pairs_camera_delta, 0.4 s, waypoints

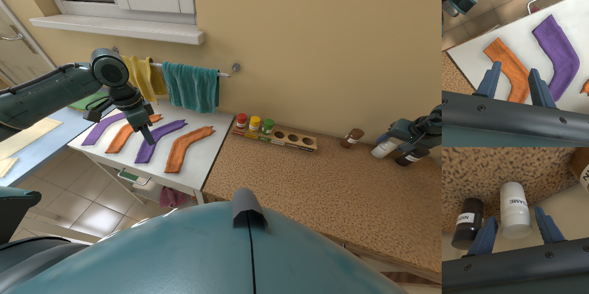R 655 -11 567, 26 34 91, -77 -49 40, 58. L -233 -34 471, 0 64 77, -60 -61 52, 43. Base. Camera 1272, 0 -65 -76

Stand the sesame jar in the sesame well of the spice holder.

R: position x=+0 y=+0 z=+0 rotation rx=+0.0 ry=+0.1 rz=+0.0 grip=-4 | L: position x=+0 y=+0 z=+0 | base forward=+0 left=+0 turn_left=+0.0
